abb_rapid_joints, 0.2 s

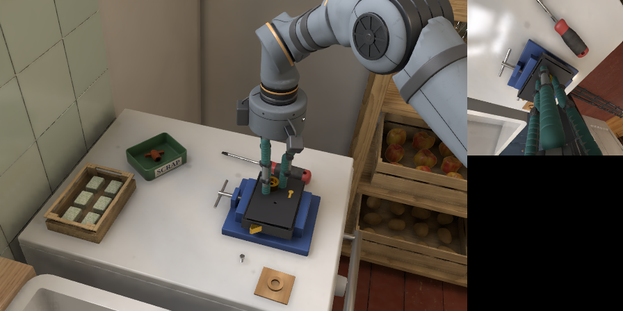R joints 55 -13 60 68 -18 64 -44, 487 -441 71, -4 2 -100, -26 -96 -1, 28. Torso joints 840. Camera 395 221 714, 19 -73 -66, -96 -28 4
MoveAbsJ [55.2,-12.8,60.0,67.7,-18.2,64.3,-44.1], vmax, fine, tool0;
g_MoveTo 27.9;
Set_torso [839.8];

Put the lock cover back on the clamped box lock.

MoveAbsJ [54.8,-12.4,60.8,65.9,-18.6,65.5,-44.6], vmax, fine, tool0;
g_MoveTo 16.7;
